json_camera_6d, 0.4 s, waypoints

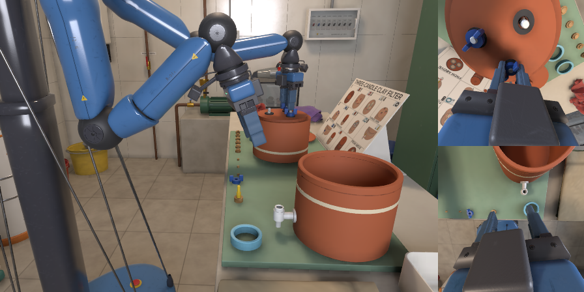R 77 -24 656, 36 88 32, 13 29 -95, 62. L 250 -147 1101, 1 94 34, -51 -28 81, 25. Base. Camera 1223, -1 -94 -33
{"right": {"position": [0.077, -0.024, 0.656], "rotation": [0.925, -0.380, 0.007, 0.127, 0.292, -0.948], "gripper": 0.062}, "left": {"position": [0.250, -0.147, 1.101], "rotation": [-0.860, 0.180, -0.478, -0.511, -0.284, 0.812], "gripper": 0.025}, "base": [0.000, 0.000, 0.000]}

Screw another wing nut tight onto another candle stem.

{"right": {"position": [0.077, -0.024, 0.656], "rotation": [0.925, -0.380, 0.007, 0.127, 0.292, -0.948], "gripper": 0.062}, "left": {"position": [0.250, -0.147, 1.100], "rotation": [-0.965, 0.098, -0.243, -0.262, -0.321, 0.910], "gripper": 0.048}, "base": [0.000, 0.000, 0.000]}
